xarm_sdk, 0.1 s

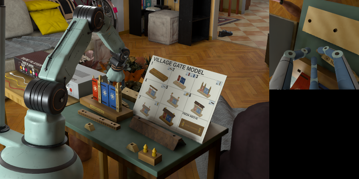R 564 169 48, 14 31 -94, -38 -86 -34, 25, tips 0 -20 147, 18 10 147, -18 10 147. Base. Camera -877 -978 812, 76 53 -38, 57 -82 -1
arm.set_servo_cartesian([563.9, 169.2, 47.6, -160.1, -0.1, -23.6])
arm.set_gripper_position(147)
arm.move_thumb(0.0, -19.6, 146.6)
arm.move_index(17.8, 9.8, 146.7)
arm.move_middle(-18.2, 10.3, 146.7)
base.move(0.0, 0.0, 0.0)

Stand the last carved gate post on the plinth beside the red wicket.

arm.set_servo_cartesian([564.1, 169.0, 47.6, -160.1, 0.0, -23.7])
arm.set_gripper_position(101)
arm.move_thumb(0.0, -16.9, 145.6)
arm.move_index(14.3, 8.2, 144.7)
arm.move_middle(-14.9, 8.7, 144.7)
base.move(-0.1, 0.0, 0.0)
